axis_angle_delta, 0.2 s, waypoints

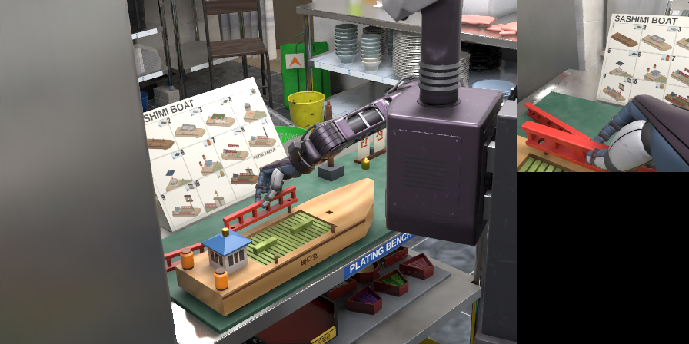R 471 -130 954, 21 57 -79, 93 -36 -1, 2, tips 13 28 105, 14 48 107, 5 37 55, -9 35 49, -18 35 44. Base. Camera -238 1085 1673, 46 -78 -42, -88 -47 -7

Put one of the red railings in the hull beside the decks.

position: 0.0 -0.1 -0.7; rotation: 0.06 1.00 -0.01 0.5; gripper: 0.0; thumb: 0.0 1.0 -0.3; index: 0.2 -1.1 -0.4; middle: 0.0 0.0 0.0; ring: 0.0 0.0 0.0; little: 0.0 0.0 0.0
base: 0.1 0.0 0.0
